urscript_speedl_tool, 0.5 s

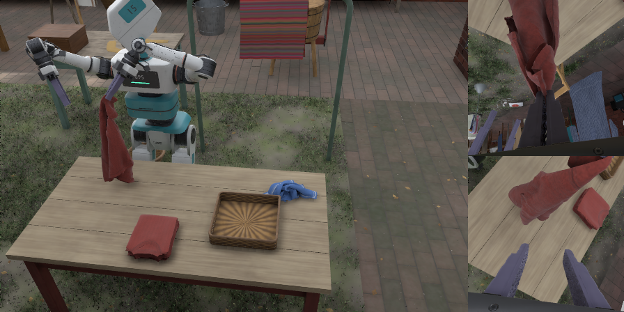R -764 848 1545, 35 89 -29, 30 -40 -87, 55. L -573 824 1542, -56 70 -45, 61 -1 -79, 3. Base. Camera 2106, -2 60 80, 100 3 0

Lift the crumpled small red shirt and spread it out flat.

speedl(in_tool([-0.033, -0.120, 0.123, -0.43, 0.22, -1.44]), a=5) # right
rq_move(140) # right
speedl(in_tool([0.025, 0.087, -0.090, 0.30, 0.26, 0.33]), a=5) # left
rq_move(246) # left
set_base([0.000, 0.000, 0.000])
